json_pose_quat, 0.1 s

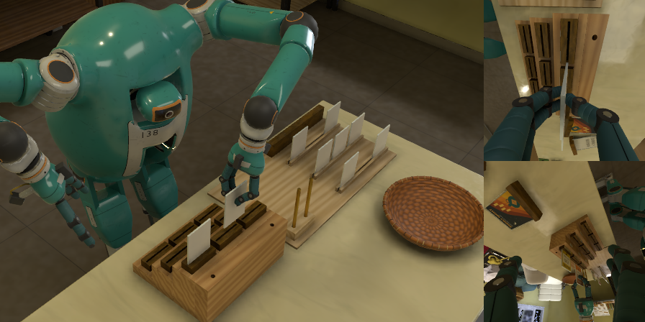R 379 -391 1094, 22 42 -88, -89 45 -1, 126, tips 0 -75 146, 12 74 147, -12 74 147. L 475 -50 994, -4 -21 -98, 99 8 -6, 0, tips 0 8 144, 12 -7 146, -12 -7 146. Base. Camera 1231 -852 2025, -52 56 -64, 70 71 5
{"right": {"position": [0.379, -0.391, 1.094], "rotation": [0.211, -0.511, 0.824, 0.125], "gripper": 0.126, "thumb": [0.000, -0.075, 0.146], "index": [0.012, 0.074, 0.147], "middle": [-0.012, 0.074, 0.147]}, "left": {"position": [0.475, -0.050, 0.994], "rotation": [0.054, 0.672, 0.733, -0.092], "gripper": 0.000, "thumb": [0.000, 0.008, 0.144], "index": [0.012, -0.007, 0.146], "middle": [-0.012, -0.007, 0.146]}, "base": [0.000, 0.000, 0.000]}

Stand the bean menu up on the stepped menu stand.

{"right": {"rotation": [0.212, -0.511, 0.824, 0.125]}, "left": {"position": [0.478, -0.073, 0.988], "rotation": [0.055, 0.672, 0.733, -0.094], "thumb": [0.000, -0.015, 0.131], "index": [0.012, 0.011, 0.136], "middle": [-0.012, 0.011, 0.137]}}
